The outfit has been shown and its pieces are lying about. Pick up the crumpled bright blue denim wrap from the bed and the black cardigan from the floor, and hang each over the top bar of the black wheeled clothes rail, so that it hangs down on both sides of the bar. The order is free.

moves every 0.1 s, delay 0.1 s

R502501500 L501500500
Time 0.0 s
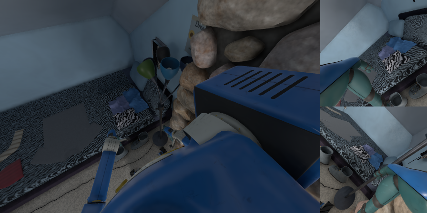C559 R522719316500600500440500580096t515488623i521606624m504606625e582619250 L428692302500600500560500420096t515512623i521394624m504394625e447627200 E463559

B501503501
R500501500 B503515502
B505528502
B506535502
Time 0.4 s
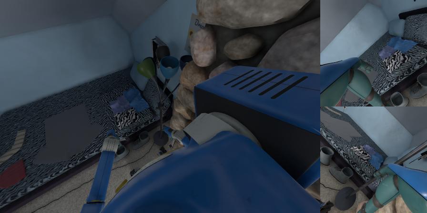C559 R516720315499600500440500580096t515488623i521606624m504606625e573619248 L423692301499600500560501420096t515512623i521394624m504394625e438627199 E463559

B505532500
B503521500
B505513506
B511517520
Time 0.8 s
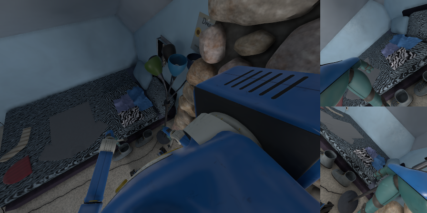C558 R517719317501600500440500580096t515488623i521606624m504606625e576620250 L424693302501600501560500420096t515512623i521394624m504394625e441627201 E463559

B518528537
B524540552
B528549562
B531555569
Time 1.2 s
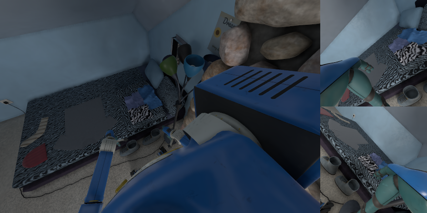C559 R513720314499600499440500580096t515488623i521606624m504606625e572620245 L420692300499600500560500420096t515512623i521394624m504394625e436626199 E463559

B532555571
B531552569
B527545560
B522536549
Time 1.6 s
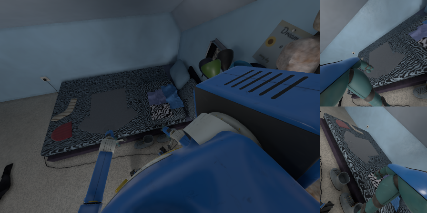C559 R516719315501600500440501580096t515488623i521606624m504606625e578620246 L423693301501600500560500420096t515512623i521394624m504394625e442626201 E463559

B516525534
B508512517
hold
hold
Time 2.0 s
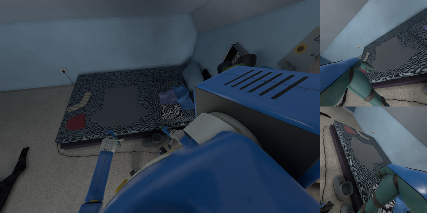C558 R518719316501600500440501580096t515488623i521606624m504606625e576620249 L424693302501600500560500420096t515512623i521394624m504394625e441627201 E463559

hold
hold
hold
hold
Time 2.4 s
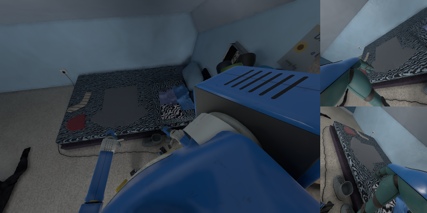C559 R515720315500600500440500580096t515488623i521606624m504606625e573620248 L422693301500600500560500420096t515512623i521394624m504394625e438627199 E463559

hold
hold
hold
hold
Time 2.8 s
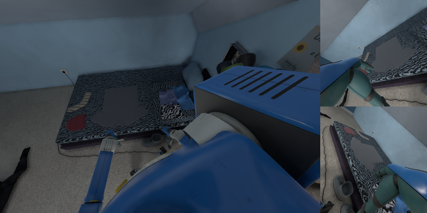C559 R516719316500600500440500580096t515488623i521606624m504606625e573620248 L422693301500600500560500420096t515512623i521394624m504394625e438627200 E463559

R498489504500501500500t500503501i500497501m500496500 L497495497t500497501i500503501m500503500
R494478510501502500500t500512501i500488501m500488500 L493491494t500496501m500502500
R491466516501503501500m500488500e505498499 L489487490500499500500t500483504i500510503m500506501
R489459519501503501500t500512500i500488500m500488500e508498503 L487485489t500495501i500505501m500503500
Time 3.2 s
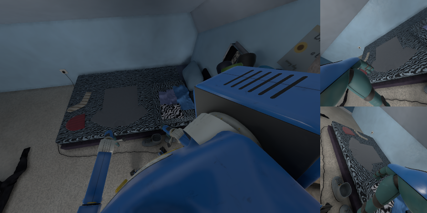C559 R513712319500600500442500582083t515498625i521595626m504596625e574619247 L420690299500600500560500420094t515506625i521398626m504397625e437626197 E463559

R488452522501504501500t500503500i500499500m500499500e510498508 L484482488500499500500t500486502i500511502m500507500
R486450524501505500500t500516501i500490501m500494500e506499509 L483480487500499500500t500502499i500497499m500500499
R486448525501505500500t500507500i500497500m500498500e504501513 L481478485500498500500t500507499m500499500
R486447525501505501500t501518499i500489500m500493500e500503513 L480477484
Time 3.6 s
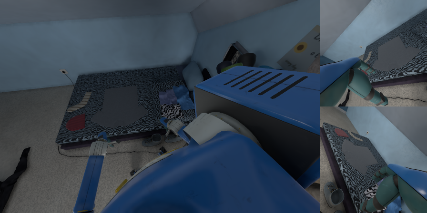C559 R508693328499600502447498585063t515510625i521587626m504590625e577619251 L413683294500600500562500421084t515501626i521405627m504400625e433625192 E463559

R486447526502505501500t500495499i500502499m500498500 L479477483500499500500
R486447526502505501500 L479476483500499500500
R486446526502504500500 L479475483500498500500
R486447525501504500500t500496500 L478475483
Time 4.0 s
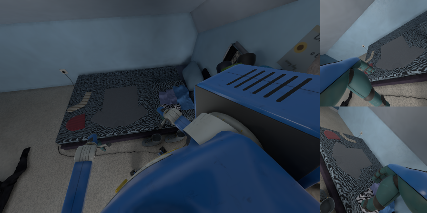C559 R504675338498600504452496588065t515508624i521587625m504588625e575621255 L406675289500600500563500422092t515507624i521402627m504399625e429623187 E463559

R486447525501505501500 L478476483500498500500
R486447525501505501500 L478476483
R486446525502505501500 L479475483
R486446525502505500500 L479475483499499500500
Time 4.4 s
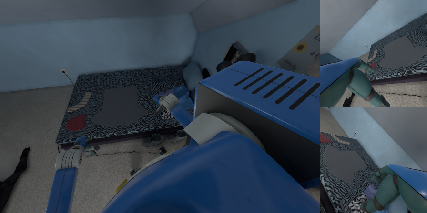C559 R497652349498600506459494591068t515506624i521588625m504588625e566625268 L396664282500600501565500424092t515507624i521402627m504399625e423618179 E463559

R486446526501505500500 L479476483499498500500
R486447526501505501500 L480477483500498500500
R487448525501504501500 L481478484
R487448524502504501500 L482478485500499500500
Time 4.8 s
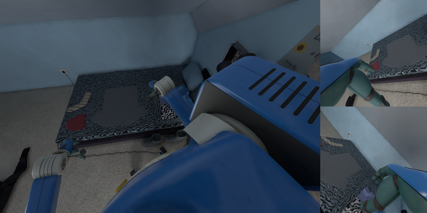C559 R492633359497600507465492593068t515506624i521588625m504588625e557626280 L389656276500600500566500425092t515507624i521402627m504399625e419615176 E463559

R488451523502504500500 L484480487
R489456521501504500500 L487484489500499500500
R491464517501503500500 L490486491500499500500e491491493
R494473512501503500500 L492489492
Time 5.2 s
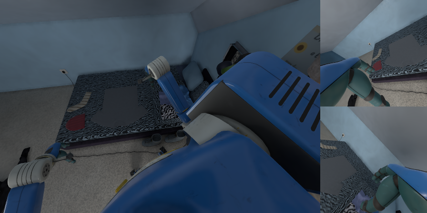C559 R487614368497600509470491595068t515506624i521588625m504588625e543622300 L382649271500600500567500426092t515507624i521402626m504399625e415610171 E463559

R497484507 L495492495
R500493502
hold
hold
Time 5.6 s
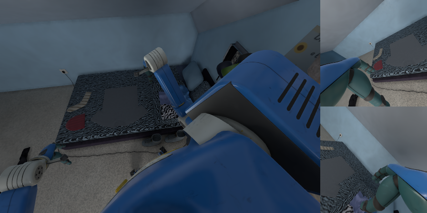C559 R486610370498600510471490595068t515506624i521588625m504588625e541621304 L381647270500600500567500426092t515507624i521401626m504399625e413609170 E463559

hold
hold
hold
R501498499 L501498499
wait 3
L501499499
R501502499e502503502 L501502499e500504501
R501506499e502507502 L501506499e500509501
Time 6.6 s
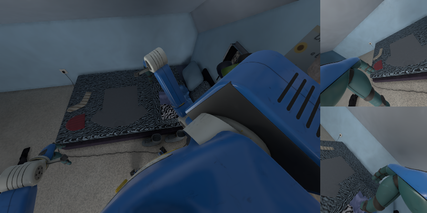C559 R486610370498599510471490595068t515506624i521588625m504588625e541621304 L381647269500600500567500426092t515507624i521401626m504399625e413609170 E463559

R502511500e501512501 L501511500e500513501
R501515500e500516500 L501514500e499517501
R501519500e500520500 L501519500e499520501
R501523499e500523499 L501522499e500523501
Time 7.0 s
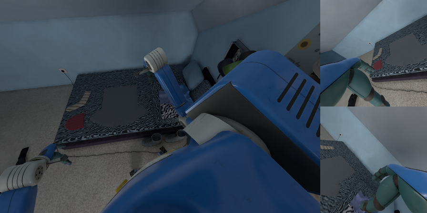C559 R486610370498599510471490595068t515506624i521588625m504588625e541621304 L381647269501600500567500426092t515507624i521401626m504399625e413609170 E463559

R501526499e501524497 L501526499e501524501
R501527499e502524497 L501526499e501524501
R501523500e501523499 L501524500e500523501
R501520500e500522501 L501520500e500523501
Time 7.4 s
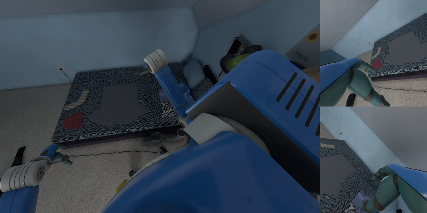C559 R486612370498600510471490595068t515506624i521588625m504588625e542621303 L381649269501600500567500426092t515507624i521401626m504399625e414609170 E463559

R501520500e499522501 L500520500e499523501
R501521499e500523500 L500521499e499523501
R501521499e500523500 L501521499e499522500
R501522499e500523500 L501522499e500523501
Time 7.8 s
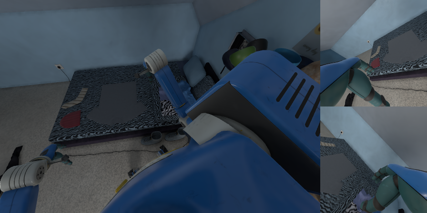C559 R486611370498599510471490595068t515506624i521588625m504588625e542621303 L381649269500600500567500426092t515507624i521401626m504399625e414609170 E463559

R501523500e500524499 L501523500e500524501
R501522500e500523500 L501522500e500524501
R501520500e499522501 L501520500e499523501
R501521500e500522500 L501521499e500523500
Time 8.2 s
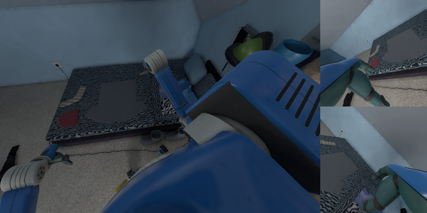C559 R486611370498600510471490595068t515506624i521588625m504588625e542620303 L381649270501600500567500426092t515507624i521401626m504399625e414608170 E463559

R501521499e500522500 L500521499e500523500
R501521499e500522500 L500521499e500522501
R501520499e499522501 L501519500e499522501
R501521500e500523500 L501521500e499523501
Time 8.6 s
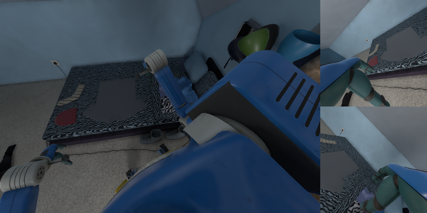C559 R486611370498599510471490595068t515506624i521588625m504588625e542620303 L381649269500600500567500426092t515507624i521401626m504399625e414608170 E463559

R501521500e499523501 L501521500e499523501
R501522500e500523500 L501522499e500523501
R500522500e500523500 L501521499e500523500
R500523499e500523500 L501522499e500523501
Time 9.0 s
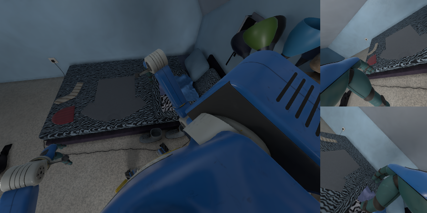C559 R486611370498599510471490595068t515506624i521588625m504588625e542621303 L381649269500600500567500426092t515507624i521401626m504399625e414609170 E463559

R501522499e500523500 L500522500e499523501
R501521500e500523500 L500521500e499523501
R501521500e500522500 L501521500e500523501
R501520500e500522501 L501520500e500522501
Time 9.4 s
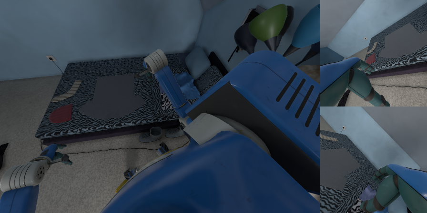C559 R486611370498599510471490595068t515506624i521588625m504588625e542620303 L381649269500600500567500426092t515507624i521401626m504399625e414608170 E463559

R501520499e500522500 L501520500e500522501
R501520499e500522500 L500520499e499522500
R500521499e499522500 L501521499e499522500
R501521500e500522501 L501521499e499522500
